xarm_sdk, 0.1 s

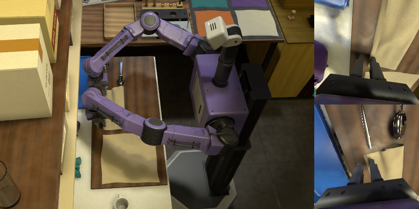R 562 -201 19, -15 0 -99, -99 4 15, 22. L 571 -10 20, -13 0 -99, -99 4 13, 22. Base. Camera 494 979 1540, -11 -58 -81, -99 10 6
right.set_servo_cartesian([561.9, -200.9, 18.6, 171.6, -0.3, -92.1])
right.set_gripper_position(202)
left.set_servo_cartesian([571.0, -10.5, 20.4, 172.3, 0.0, -92.1])
left.set_gripper_position(203)
base.move(0.0, 0.0, 0.0)

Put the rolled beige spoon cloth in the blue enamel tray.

right.set_servo_cartesian([561.0, -200.0, 28.4, 172.6, 0.1, -92.1])
left.set_servo_cartesian([570.9, -5.5, 40.2, 172.4, 0.0, -92.1])
base.move(0.2, 0.0, 0.0)
